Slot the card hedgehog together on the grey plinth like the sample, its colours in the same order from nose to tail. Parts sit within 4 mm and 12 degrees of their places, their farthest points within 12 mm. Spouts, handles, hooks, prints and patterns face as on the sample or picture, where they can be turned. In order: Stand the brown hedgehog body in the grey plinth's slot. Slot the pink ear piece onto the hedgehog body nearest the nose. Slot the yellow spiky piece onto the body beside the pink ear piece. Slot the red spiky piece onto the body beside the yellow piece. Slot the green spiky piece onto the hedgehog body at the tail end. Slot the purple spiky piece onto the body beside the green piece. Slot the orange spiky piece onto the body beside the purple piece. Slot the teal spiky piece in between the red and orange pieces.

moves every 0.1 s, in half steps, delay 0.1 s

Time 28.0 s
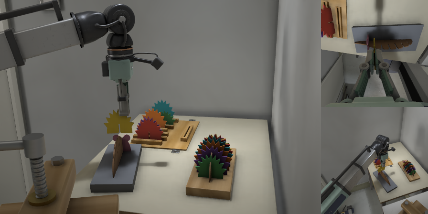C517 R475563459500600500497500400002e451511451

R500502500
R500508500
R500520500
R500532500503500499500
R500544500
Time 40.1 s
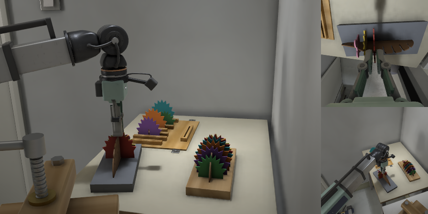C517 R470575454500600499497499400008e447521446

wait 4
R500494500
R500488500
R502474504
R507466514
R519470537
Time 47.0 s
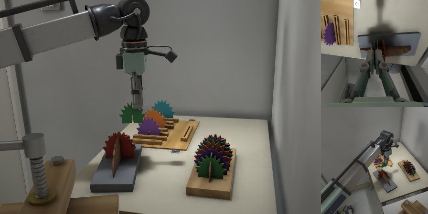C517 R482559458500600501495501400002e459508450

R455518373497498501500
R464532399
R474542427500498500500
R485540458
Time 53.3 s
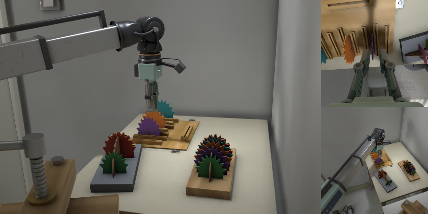C517 R491572496500600500470500405020e470518485

hold
R500502500
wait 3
R500504500
R500508500
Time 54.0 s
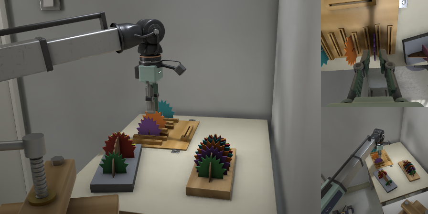C517 R492573497500600501469501405020e470520485

R500518500
R500530500
R500538500
R502540501
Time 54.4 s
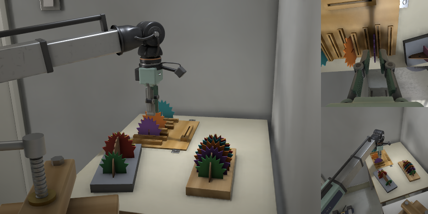C517 R492576497500600501469500405020e470522485

R502532501
R500522500
R500512500
hold
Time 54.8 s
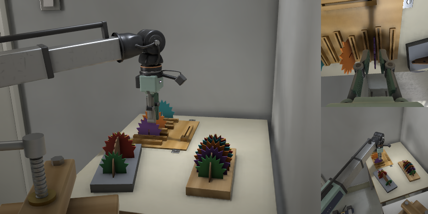C517 R492581497500600500469500405020e470526486

hold
R500500500500500500480
hold
hold
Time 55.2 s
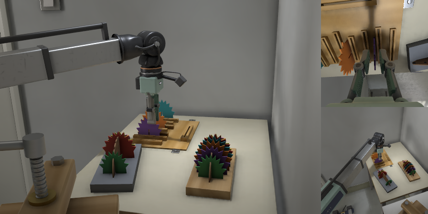C517 R492582497500600501470501405019e470527485

hold
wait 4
R500494500
R500486500
R500462500
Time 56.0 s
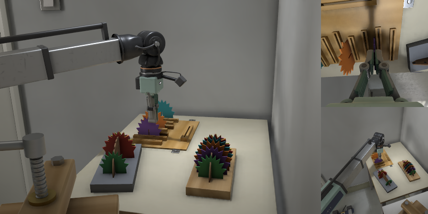C517 R492582497500600501470500405002e470527485

R499438497
R494410487
R491394470500496500500
R480394441500492500500
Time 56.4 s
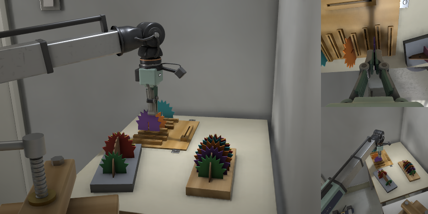C517 R492574497500600501470501405002e470520485

R471406413500488500500
R465434390499486502500
R460460377499484502500
R460480370497482501500
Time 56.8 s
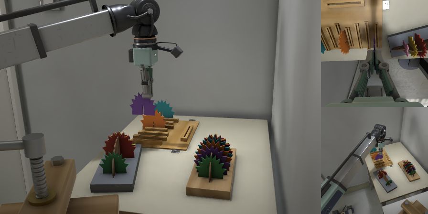C517 R488558486500600501475501403002e466507475

R457492367498482499500
R457498367498482499500
R457500367500482500500
R458500368500482500500
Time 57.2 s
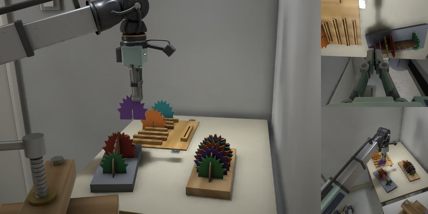C517 R482556465500600500484500401002e459505456

R459500374500482500500
R464504392499486502500
R471512413497488501500
R482522444
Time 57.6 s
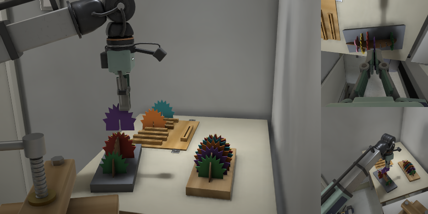C517 R476556445500600501493501400002e452505439

R491530467
R497528486500498500500
R499522494
hold
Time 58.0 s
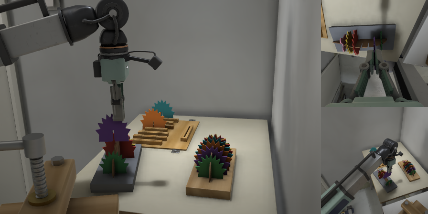C517 R474560438500600500497500400002e450509433

R500506500
hold
hold
hold
